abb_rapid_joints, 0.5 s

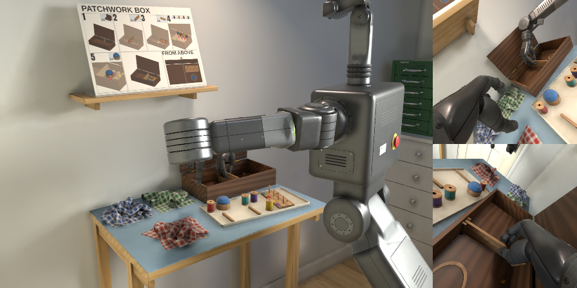R joints 63 24 -59 51 95 -69 -63, 581 -135 51, -5 5 -100, 23 97 4, 0, tips 16 40 124, 25 54 125, 5 54 125, -10 43 56, -22 42 51. L joints 95 67 -110 122 46 -23 42, 461 177 172, 26 -22 -94, -73 60 -34, 73, tips 15 -2 125, 24 -90 126, 6 -91 125, -10 -40 66, -21 -39 60. Torso joints 320. Base. Camera -393 1082 604, 62 -74 -26, -77 -64 -2
T_ROB_R: MoveAbsJ [63.4,23.9,-59.3,50.6,94.9,-69.5,-62.8], vmax, fine, tool0;
T_ROB_R: g_MoveTo 0.0;
T_ROB_R: Set_thumb [15.6,39.5,124.3];
T_ROB_R: Set_index [25.2,54.3,125.3];
T_ROB_R: Set_middle [5.1,54.4,124.8];
T_ROB_R: Set_ring [-9.9,43.0,55.6];
T_ROB_R: Set_little [-21.9,42.0,50.9];
T_ROB_L: MoveAbsJ [94.7,67.5,-110.3,121.6,46.2,-22.8,42.3], vmax, fine, tool0;
T_ROB_L: g_MoveTo 73.2;
T_ROB_L: Set_thumb [15.4,-2.4,124.5];
T_ROB_L: Set_index [23.8,-90.4,125.7];
T_ROB_L: Set_middle [6.4,-90.9,125.3];
T_ROB_L: Set_ring [-9.8,-40.0,66.0];
T_ROB_L: Set_little [-21.1,-38.7,59.8];
Set_torso [320.2];
Set_base [0.0,0.0,0.0];

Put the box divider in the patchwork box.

T_ROB_R: MoveAbsJ [62.8,23.2,-59.4,49.1,94.8,-69.2,-64.0], vmax, fine, tool0;
T_ROB_R: Set_thumb [18.8,70.5,109.3];
T_ROB_R: Set_index [20.3,40.2,119.2];
T_ROB_R: Set_middle [5.1,41.4,117.7];
T_ROB_R: Set_ring [-10.0,43.2,55.3];
T_ROB_R: Set_little [-21.5,42.0,50.9];
T_ROB_L: MoveAbsJ [94.9,67.4,-110.4,121.5,46.4,-22.8,42.1], vmax, fine, tool0;
T_ROB_L: g_MoveTo 73.3;
T_ROB_L: Set_thumb [15.5,-2.5,124.4];
T_ROB_L: Set_index [23.7,-90.6,125.7];
T_ROB_L: Set_middle [6.4,-91.3,125.3];
T_ROB_L: Set_ring [-9.8,-39.9,66.0];
T_ROB_L: Set_little [-20.8,-38.7,59.8];
Set_base [0.1,0.0,0.0];
